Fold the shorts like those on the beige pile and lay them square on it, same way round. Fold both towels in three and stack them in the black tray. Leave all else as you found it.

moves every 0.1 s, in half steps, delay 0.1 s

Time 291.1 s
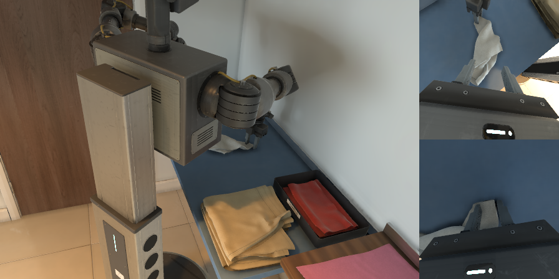C533 R560727585495600505574507433035e568621531 L496671599545585473449500414059e406595626

R496504502498500499495
hold
R499504502500500500496
R497504503
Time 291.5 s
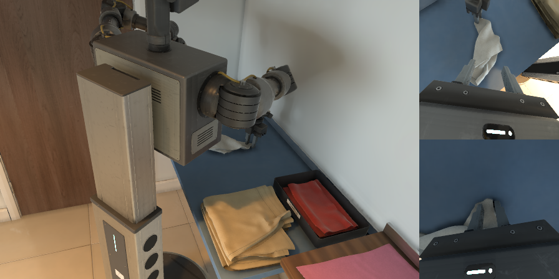C533 R559727586496600504574506433025e566621532 L496671599545585473449500414059e406595626

R497506503500500500496
R497504503
R499504502500500497495
R497504503
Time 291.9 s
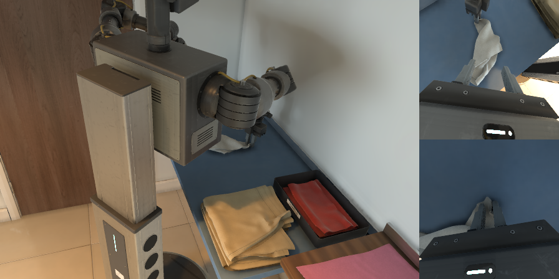C533 R558727586495600504574506433017e566622532 L496671599545585473449500414059e406595626

R497504503498500499497
R497504503
R496504502500500500497
R496504502
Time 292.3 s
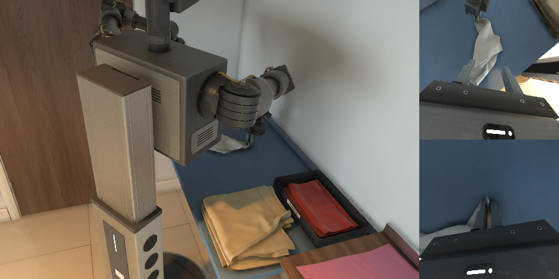C533 R558726587496600504574506433009e564622533 L496671599545585473449500414059e406595626

R497504503
R497504503
R497504503
hold
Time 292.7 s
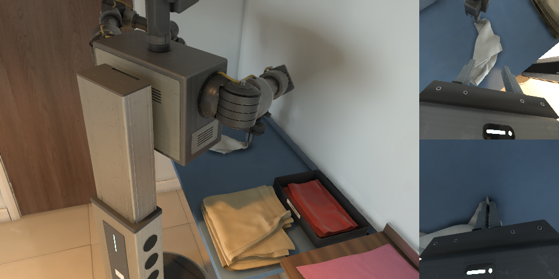C533 R557726587496600504574506433004e564622533 L497671599545585473449500414059e406595626

hold
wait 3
R500492500
R500482500
R500468500500504500500e518486494
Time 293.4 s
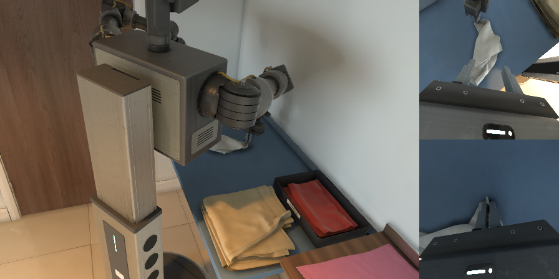C533 R557726587496600504574506433004e564621533 L497671599545585473449500414059e406595626

R501454498502506501500
R501440498502512501500
R502430494503516503500
R500426490503520503500
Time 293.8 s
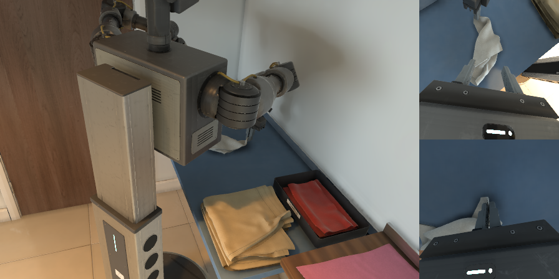C533 R557718587496600505571506430004e569616531 L497671599545585473449500414059e406595626

R504426485503520503500
R504428485502520504500
R505430484502520504500e535448477
R505428481502520504500e536446475
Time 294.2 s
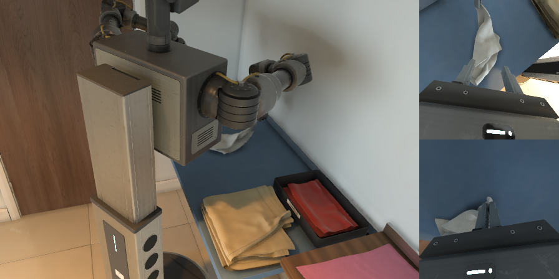C533 R557703585495600508561510421004e578607527 L497671599545585473449500414059e406595626

R504428480503520503500e533450472
R504430480503520503500e531452471
R506430479503520503500e528456471
R505430481503520503500
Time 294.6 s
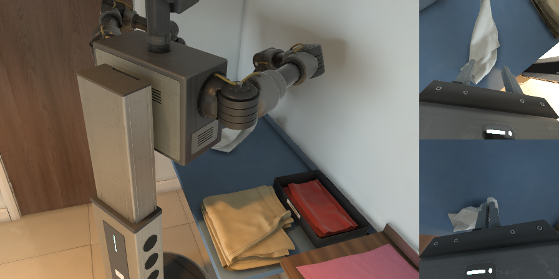C533 R558689581495599511549512414004e584597521 L497671599545585473449500414059e406595626

R505430481505522504500
R504430483506524502500
R505428481507526503500
R504428480509526502500
